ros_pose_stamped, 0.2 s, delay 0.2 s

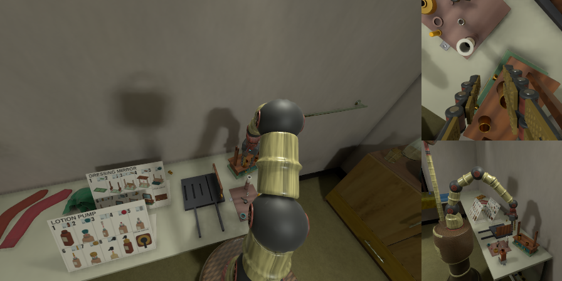R 463 -403 217, 2 -3 -100, 91 42 1, 32. Base. Head -33 43. Camera 46 140 1016, 61 -40 -68, -55 -84 0
pose: {position: {x: 0.4625, y: -0.4028, z: 0.2173}, orientation: {x: 0.536, y: 0.844, z: -0.006, w: 0.016}}
gripper: {position: 0.0316}
base: {forward: 0.0000, left: 0.0000, turn_left: 0.000}
head: {pan: -0.579, tilt: 0.749}

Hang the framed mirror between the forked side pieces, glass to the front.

pose: {position: {x: 0.4688, y: -0.3255, z: 0.2156}, orientation: {x: 0.401, y: 0.916, z: 0.002, w: 0.007}}
base: {forward: -0.0001, left: -0.0002, turn_left: 0.000}
